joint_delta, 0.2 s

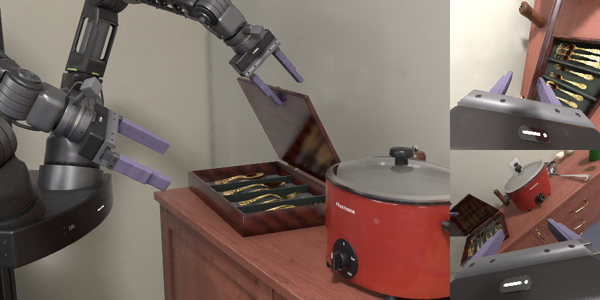R joints 9 -21 -18 138 52 36 96, 461 -254 226, 73 45 -52, 34 -89 -30, 110. L joints -33 10 -14 102 121 -59 -14, 591 237 291, 55 39 -74, -61 -42 -67, 63. Torso joints 539. Camera 877 -1300 498, -27 94 -22, 96 27 -3

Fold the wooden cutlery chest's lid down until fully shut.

R500499500501500499500500 L469467519590470483585499
